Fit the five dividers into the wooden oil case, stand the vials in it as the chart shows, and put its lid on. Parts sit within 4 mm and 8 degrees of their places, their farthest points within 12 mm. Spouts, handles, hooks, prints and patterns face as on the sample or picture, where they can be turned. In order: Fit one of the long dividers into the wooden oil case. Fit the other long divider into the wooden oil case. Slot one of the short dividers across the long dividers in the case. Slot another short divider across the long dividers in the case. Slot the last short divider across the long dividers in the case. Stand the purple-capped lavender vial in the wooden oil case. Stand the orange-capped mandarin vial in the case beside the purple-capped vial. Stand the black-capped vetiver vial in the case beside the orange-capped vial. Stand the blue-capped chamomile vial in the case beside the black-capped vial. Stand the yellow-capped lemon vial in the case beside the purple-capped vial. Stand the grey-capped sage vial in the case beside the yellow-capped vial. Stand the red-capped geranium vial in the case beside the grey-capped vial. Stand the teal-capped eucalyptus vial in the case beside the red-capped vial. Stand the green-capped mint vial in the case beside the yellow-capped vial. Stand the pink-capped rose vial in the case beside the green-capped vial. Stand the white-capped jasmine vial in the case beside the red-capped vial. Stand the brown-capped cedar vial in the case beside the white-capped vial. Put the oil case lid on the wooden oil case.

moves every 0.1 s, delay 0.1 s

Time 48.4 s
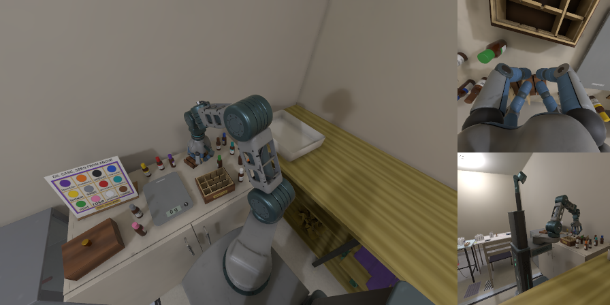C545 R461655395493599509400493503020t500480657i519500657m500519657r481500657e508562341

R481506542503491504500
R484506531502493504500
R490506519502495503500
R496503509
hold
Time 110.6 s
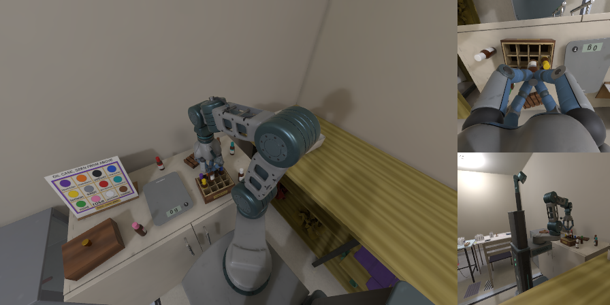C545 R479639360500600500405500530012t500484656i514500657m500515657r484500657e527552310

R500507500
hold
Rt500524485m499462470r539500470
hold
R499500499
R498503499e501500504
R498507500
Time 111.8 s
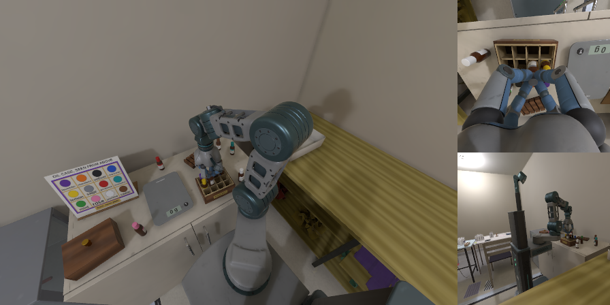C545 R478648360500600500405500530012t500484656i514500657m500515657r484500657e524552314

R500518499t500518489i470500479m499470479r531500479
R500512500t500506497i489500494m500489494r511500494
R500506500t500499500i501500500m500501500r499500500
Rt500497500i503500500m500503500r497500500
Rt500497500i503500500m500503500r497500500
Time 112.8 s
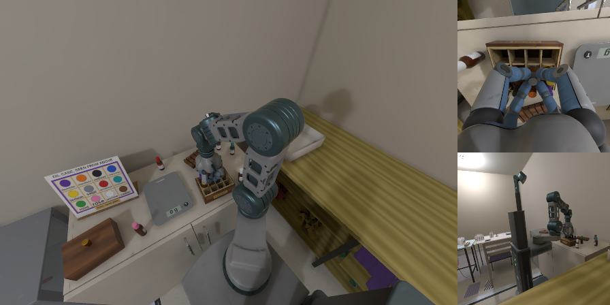C545 R478654360500600500405500530021t500480656i519500657m500519657r479500657e522552316

R500486500t500497501i505500500m500505500r496500500
R498481500t500496501i505500500m500505500
R495481502t500496501r496500500
R484486508t500497500
R471493513i501500500m500501500
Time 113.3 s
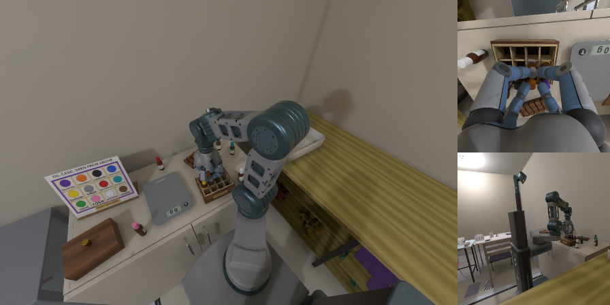C545 R476647361500600500405500530030t500476657i524500657m500525657r476500657e522552315

R459498518t500499500i501500500
R453499521
R452499523
R451499523
R451500522
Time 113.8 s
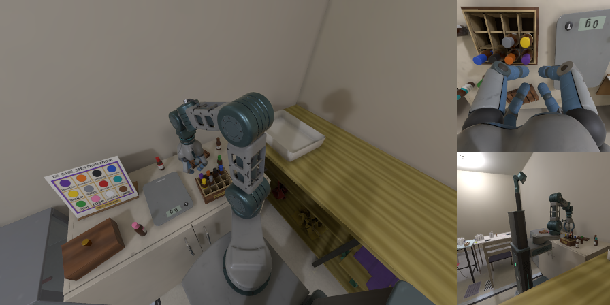C545 R452645372500600499405501530032t500474657i525500657m500525657r475500657e501553328

R451501522
R451501522
R451501522
R451501522
R451502523
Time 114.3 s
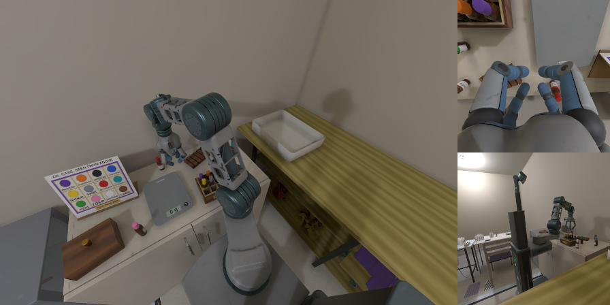C545 R426646384501600499405501530032t500474657i525500657m500525657r475500657e479561339

R453503522
R455504520
R466505516
R478505511
R490503505
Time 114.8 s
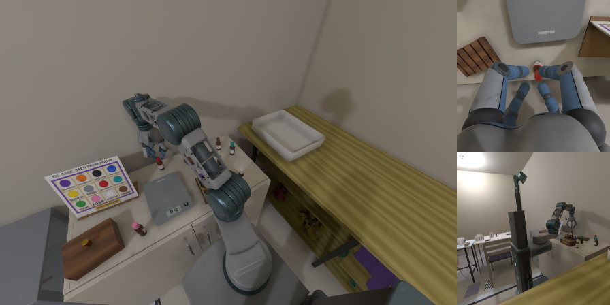C545 R407648393501600499405501530032t500474657i525500657m500525657r475500657e461573347

R496500501
hold
hold
hold
R501506500
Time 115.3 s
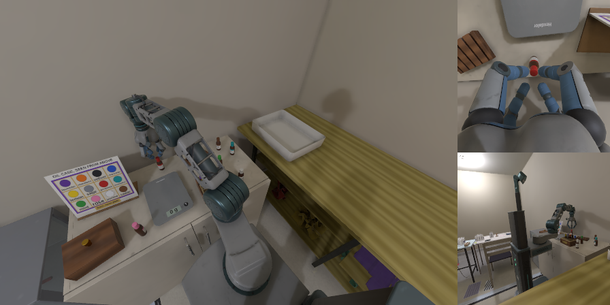C545 R405648393500600500405500530032t500474657i525500657m500525657r475500657e460573347

R501512499
R500518499
R500519499t500505500i495500500m500495500r505500500
R500514500
R500507500t500505500i495500500m500495500
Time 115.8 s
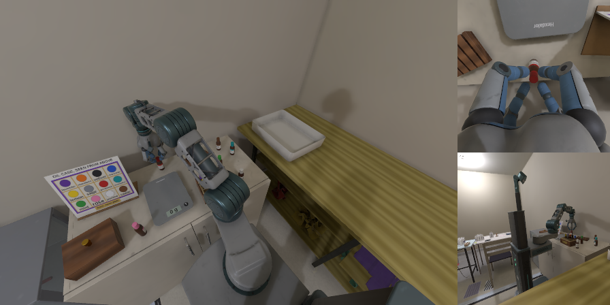C545 R405656393500600500405500530025t500478657i522500657m500522657r478500657e459575347

R500503500t500505500i495500500m500495500r505500500
Rt500505500i495500500m500495500r505500500
Rt500505500i495500500m500495500r505500500
Rt500501500i495500500m500499500r505500500
Rt500506497i491500496m500491496r509500496
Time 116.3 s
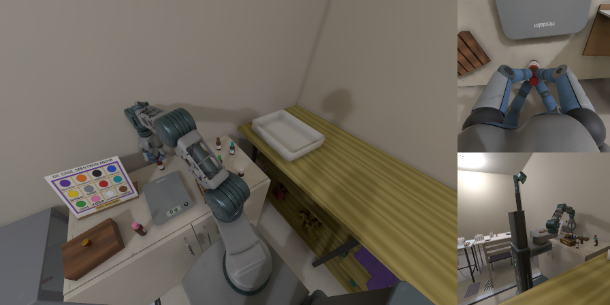C545 R405656393500600500405500530016t500483658i517500658m500518658r482500658e459575348

R500496500t500516490i476500485m500475485r524500485
R500489500t500525484i464500473m500463473r536500473
R502482499t500526483i462500470m500461470r538500470
R506480498
R516479495
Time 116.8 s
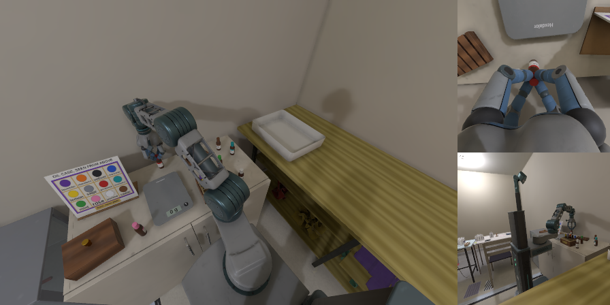C545 R406650393500600500405500530012t500485656i515500657m500516657r485500657e461573346

R528478490e529481492
R539477486t500524484e539476488
R546477484
R547478483
R548479482
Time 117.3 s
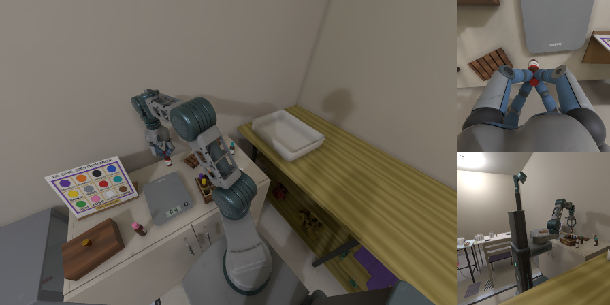C545 R428638385499600501405499530012t500485656i515500657m500516657r485500657e480560339

R549480483
R549481483
R550482482
R550483482
R551485482
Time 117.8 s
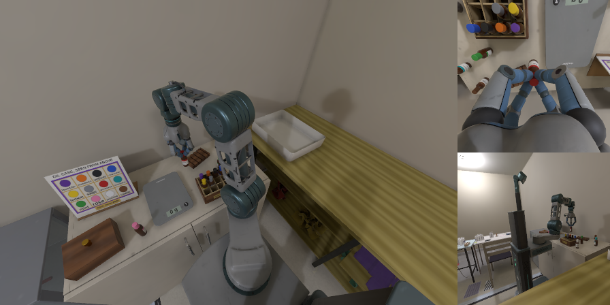C545 R452630376499600501405499530012t500485656i515500657m500516657r485500657e503553326

R551488482
R551492482
R551496482
R547502483
R539509485
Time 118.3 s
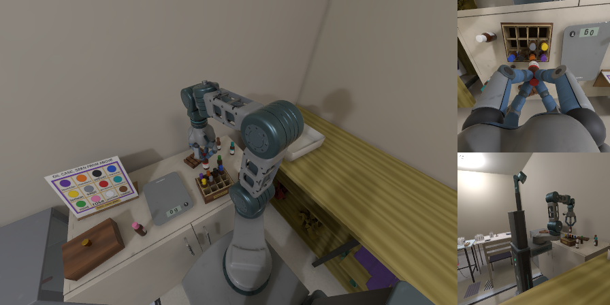C545 R478626367499600501405499530012t500485656i515500657m500516657r485500657e524552312

R528518490
R517526494
R509528497
R503524499
R500515500
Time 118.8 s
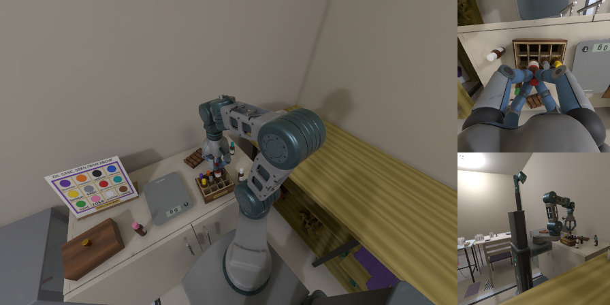C545 R486639364500600500405500530012t500485656i515500657m500516657r485500657e528552309

R500506500
R500501500
hold
hold
R499503500
R499507500t500523485
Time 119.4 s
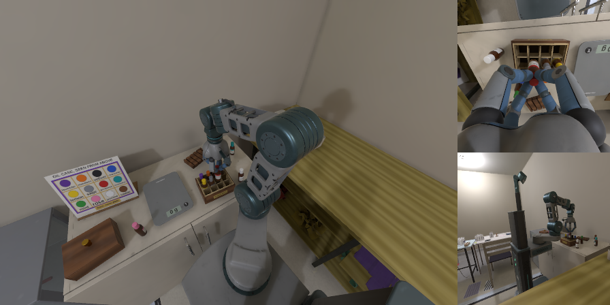C545 R486640364500600500405500530012t500485656i515500657m500516657r485500657e528552309

R499511500
R499514500
R500518500
R500520500
R501520500
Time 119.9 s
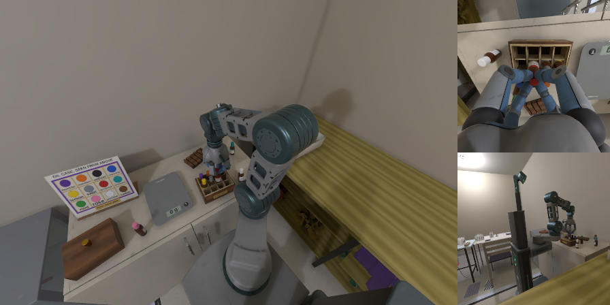C545 R486648364500600500405500530012t500485656i515500657m500516657r485500657e525552313

R501517500t500518490i470500479m500470479r530500479
R500512500t500506497i489500494m500489494r511500494
R500506500t500499500i501500500m500501500r499500500
R500502499t500497500i503500500m500503500r497500500
Rt500496500i504500500m500504500r497500500
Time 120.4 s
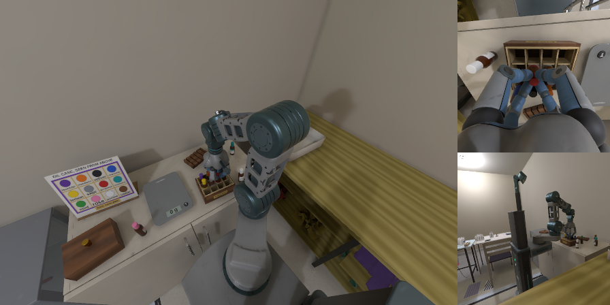C545 R486654364500600500405500530016t500483657i518500657m500518657r482500657e523552315

hold
Rt500499500
Ri502500500r498500500
R500496500t500499500m500501500r498500500
R500488500t500498501m500501500r498500500
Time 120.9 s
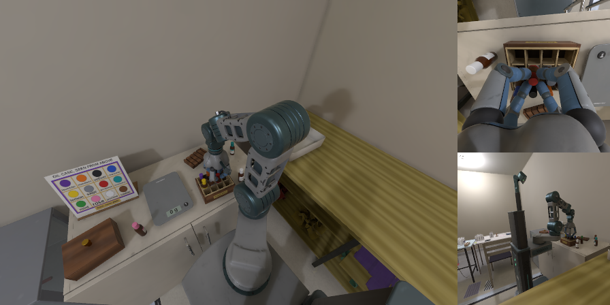C545 R486654364500600500405500530021t500480657i521500657m500521657r480500657e524552314

R501482502t500495501i504500500m500504500r495500500
R501481504m500504500
R504484514
R509490529t500498500
R513495542t500499500i501500500
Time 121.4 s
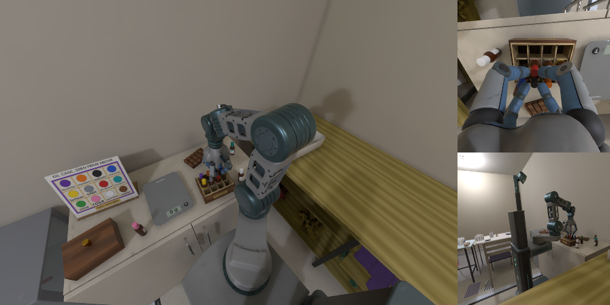C545 R487646368500600500405500530030t500475658i525500657m500525657r475500657e524552315

R516498550
R517500553
R517501554
R516501554
R516502553
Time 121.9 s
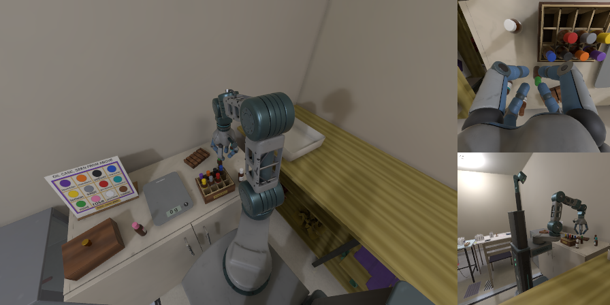C545 R496645394500600499405500530032t500475658i525500657m500525657r475500657e519554334

R516503553
R516504552
R513505544
R509506530
R504504516
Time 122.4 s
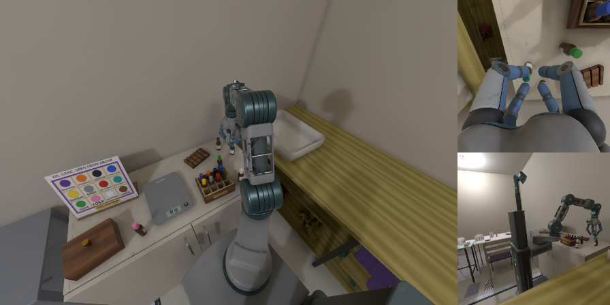C545 R504648420500600499405500530032t500475658i525500657m500525657r475500657e517562352

R501502507
hold
hold
hold
hold
R500505500
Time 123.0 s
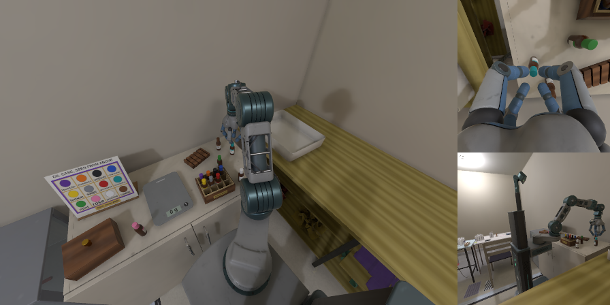C545 R504648422500600500405500530032t500475658i525500657m500525657r475500657e517563354

R501511500
R501517500
R500519500t500505500i495500500m500495500r505500500
R500515500
R500508500t500505500i495500500r505500500
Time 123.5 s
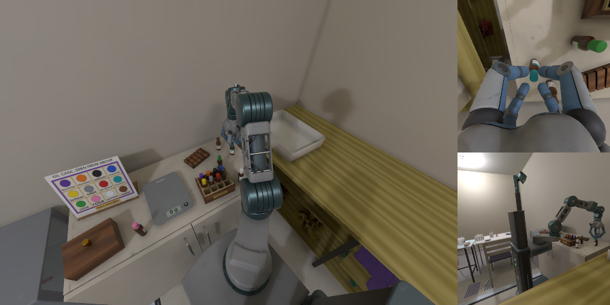C545 R505656422500600500405500530025t500478658i522500657m500522657r478500657e517565356

Rt500505500i495500500m500495500r505500500
Rt500505500i495500500m500495500r505500500
R500500500t500505500i495500500m500495500r505500500
Ri495500500m500495500r505500500
Rt500506497i492500496m500492496r508500496
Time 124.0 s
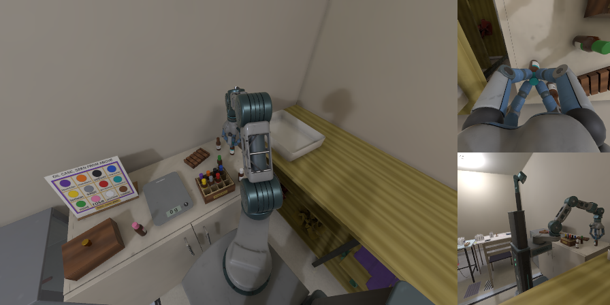C545 R505656422500600500405500530015t500483658i517500658m500518658r483500658e517565356

R500497500t500516490i477500485m500476485r523500485e504501499
R500490500t500525483i464500473m500464473r536500473
R500478498t500526482i462500470m500461470r538500470
R499467493i463500471r537500471
R497461485
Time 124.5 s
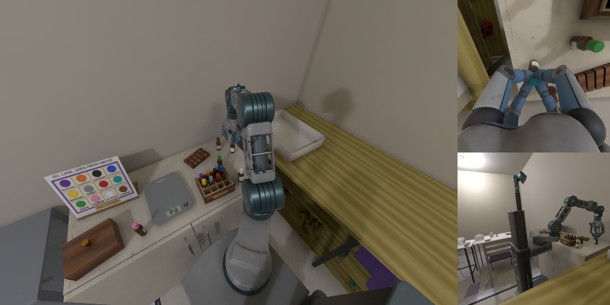C545 R504648421500600500405500530011t500485656i515500657m500516657r485500657e518563353

R496461475t500525484
R493465466
R491471459
R491477454
R491482450
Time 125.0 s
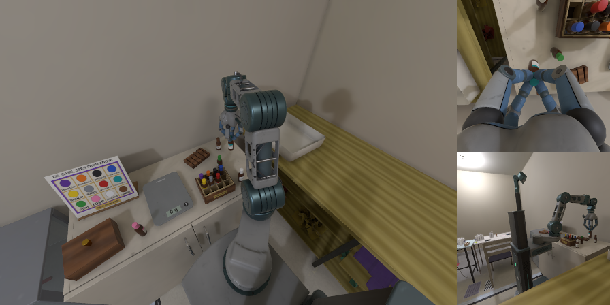C545 R501631403500600501405500530011t500485656i515500657m500516657r485500657e520554334

R490486449
R490490448
R490494449
R490497449
R491501457
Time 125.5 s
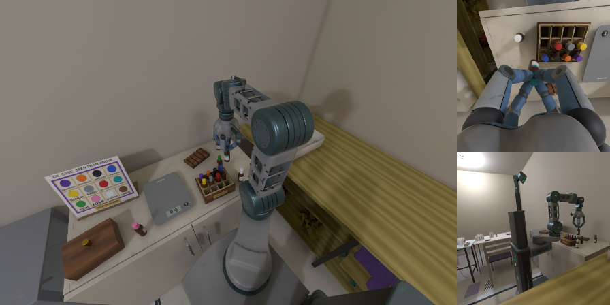C545 R496627377500600501405500530011t500485656i515500657m500516657r485500657e527552311

R494506469
R496515483
R498526493
R499530498
R500525500
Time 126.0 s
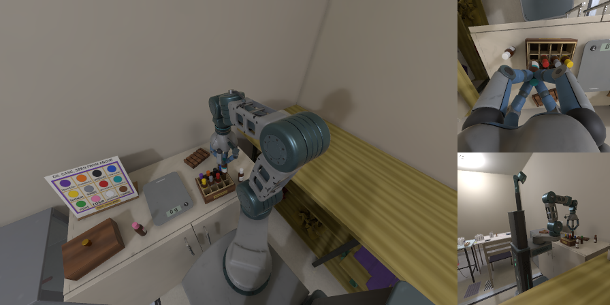C545 R494637368500600500405500530011t500485656i515500657m500516657r485500657e529553307

R500515500
R500506500
hold
hold
R500503500
R499508500
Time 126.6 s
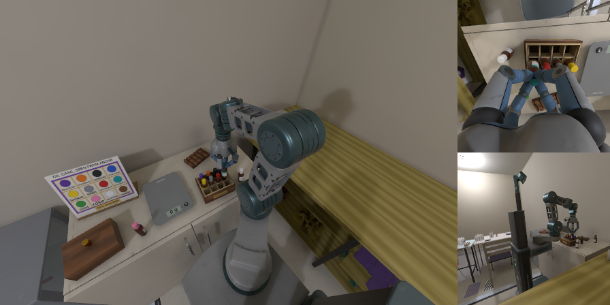C545 R494640368500600500405500530011t500485656i515500657m500516657r485500657e528552309

R499512500
R499514500
R500517500
R501519500
R501520500
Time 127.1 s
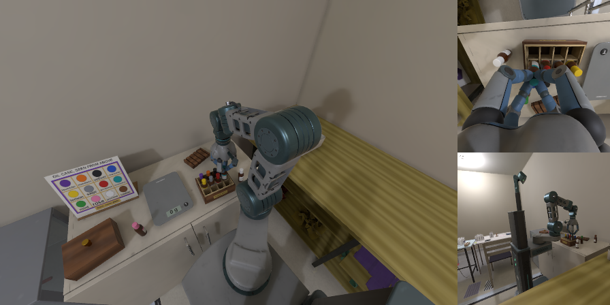C545 R494648368500600500405500530011t500485656i515500657m500516657r485500657e526552312

R500518500t500519489i471500480m500469479r529500480
R500512500t500507497i489500495m500489494r511500495
R500506500t500499500i501500500m500501500r499500500
Rt500497500i503500500m500503500r497500500
Rt500496499i504500499m500504499r496500499
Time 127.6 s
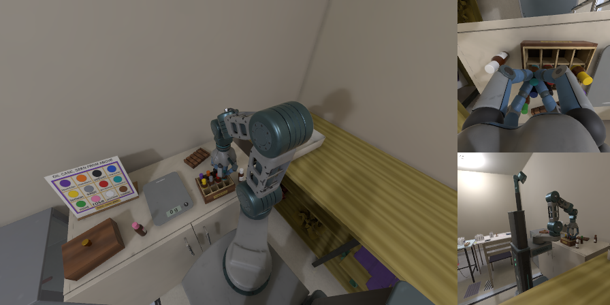C545 R494654368500600500405500530015t500483657i517500657m500517657r483500657e524552314

Rm500503499
Rm500502500
Rt500499500i501500500r499500500
R500497500t500498501i501500501m500501501r498500501
R500491500i502500501
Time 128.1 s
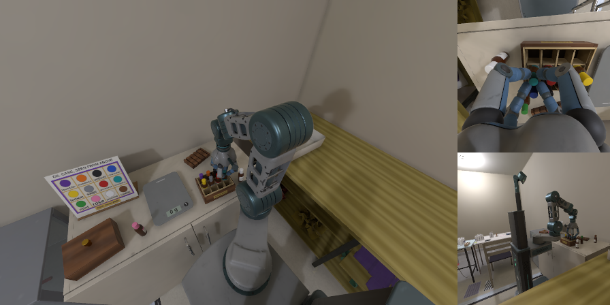C545 R494654368500600500405500530022t500480656i520500657m500521657r480500656e525552314

R500484500t500495501i505500501m500504500r495500501
R500480501m500504500
R498482508
R496488518
R492495530
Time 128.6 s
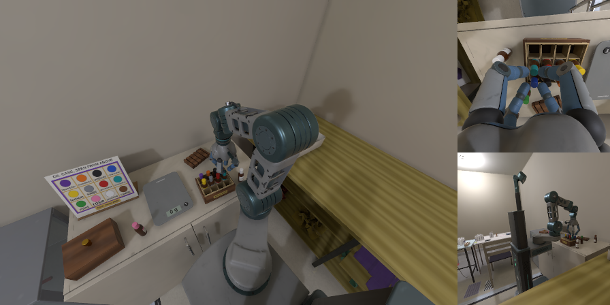C545 R493646372500600500405500530031t500475657i525500658m500525657r475500657e525552313

R490499540
R489501545
R489504545
R490506536
R493507524
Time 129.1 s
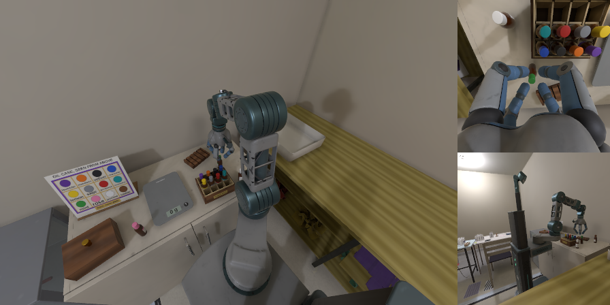C545 R488647392500600499405500530031t500475657i525500658m500525657r475500657e515553332

R497505513
R499502505
hold
hold
hold
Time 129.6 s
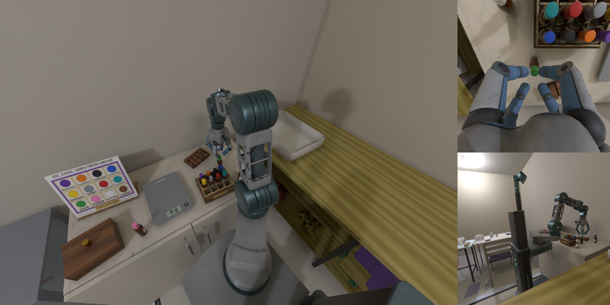C545 R487648396500600500405500530031t500475657i525500658m500525657r475500657e513554335

R500506499
R500512498
R500517499
R500518500t500505500i495500500m500495500r505500500e501504508
R500514500
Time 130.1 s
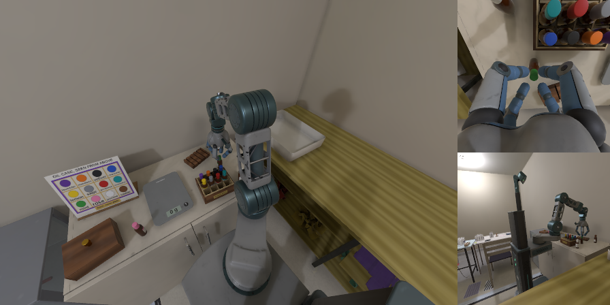C545 R487654395500600500405500530030t500476657i525500658m500525657r475500657e513555337

R500508500i495500500m500495500r505500500
Rt500505500i495500500m500495500r505500500
Rt500505500i495500500m500495500r505500500
Rt500505500i495500500m500495500r505500500
Rt500501500i494500500m500499500r505500500
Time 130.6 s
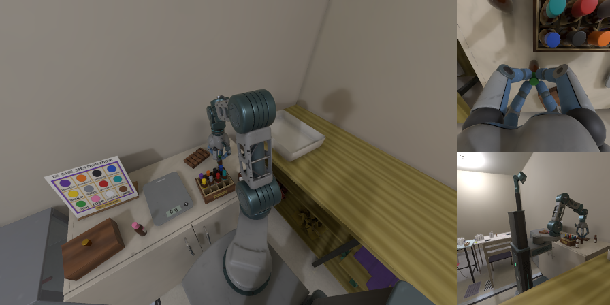C545 R487656395500600500405500530016t500483658i518500658m500518658r482500658e513556338

Rt500509495i485500492m500484492r515500492
R500496500t500519488i471500480m500470480r529500480
R500488500t500527482i461500468m500460469r539500468
R500474498t500525483i462500470r538500470
R499460496m500462471
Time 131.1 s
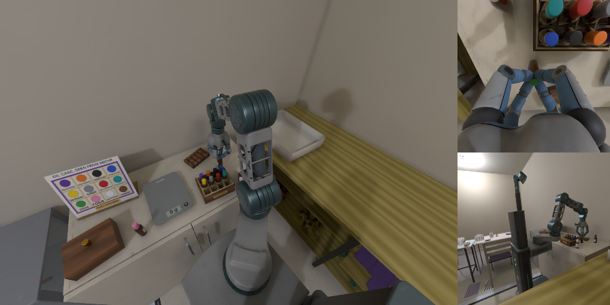C545 R487649395500600500405500530011t500485656i515500657m500516657r485500657e514555336

R497452490t500524484
R495453481
R492459471
R490467461
R488477453
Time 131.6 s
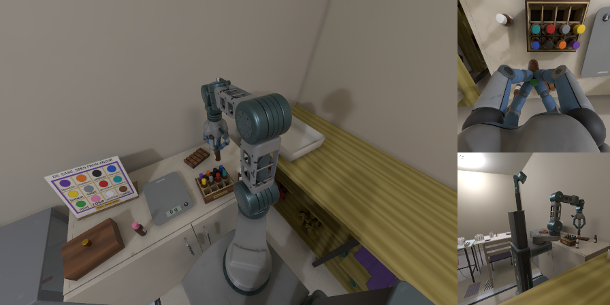C545 R484629383500600501405500530011t500485656i515500657m500516657r485500657e519552321

R487486448
R486494445
R486502445
R487509449
R489514456
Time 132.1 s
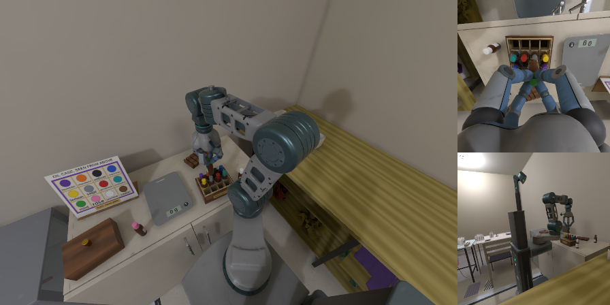C545 R477627356500600501405500530011t500485656i515500657m500516657r485500657e528554305

R492519469
R496523484
R499525495
R500523499
R500516499
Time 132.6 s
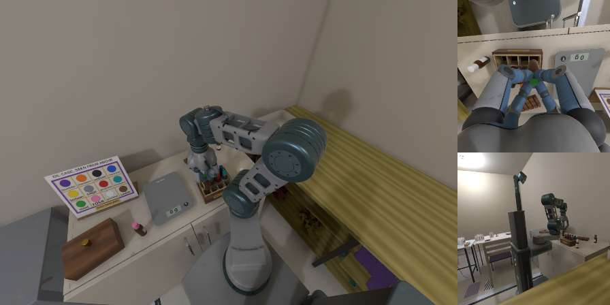C545 R475638348500600500405500530011t500485656i515500657m500516657r485500657e530555304

R500507500
hold
R500500500
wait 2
R499503501t500523485m500462470
R498507501
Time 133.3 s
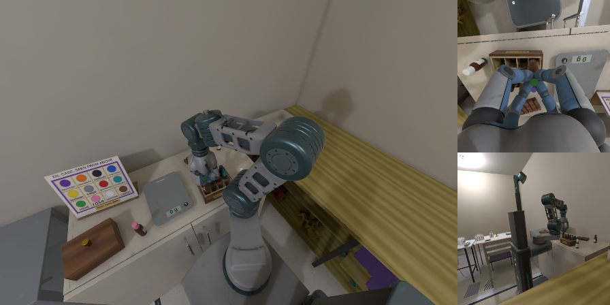C545 R475640348500600500405500530011t500485656i515500657m500516657r485500657e529555305

R498511501e498496509
R499514500e499495512
R501518500e499495512
R501520500e497496511
R500519500e496497511
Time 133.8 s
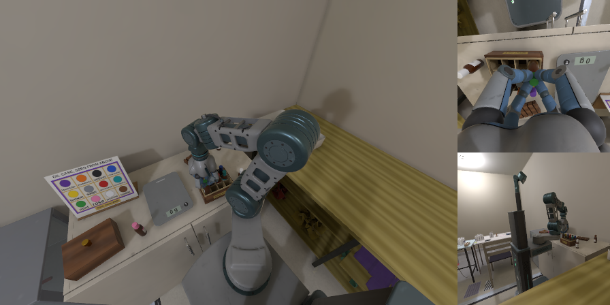C545 R474648348500600500405500530011t500485656i515500657m500516657r485500657e527553310

R500517500t500518489i470500479m500470479r530500479e495497510
R500512500t500506497i489500494m500489494r511500494e497498508
R500507500t500499500i501500500m500501500r499500500e499499505
Rt500497500i503500500m500503500r497500500
Rt500497500i503500500m500503500r497500500
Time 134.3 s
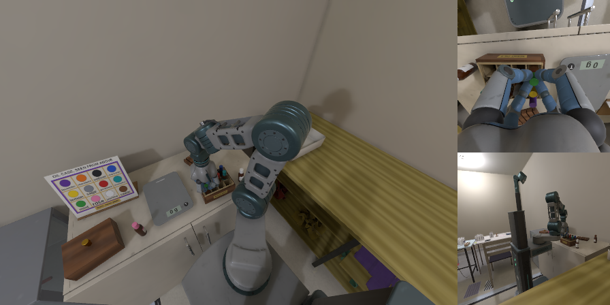C545 R474654348500600500405500530015t500483656i517500657m500518657r483500657e526552314

hold
hold
hold
R500492500
R500483499t500496500i505500500m500504500r495500500
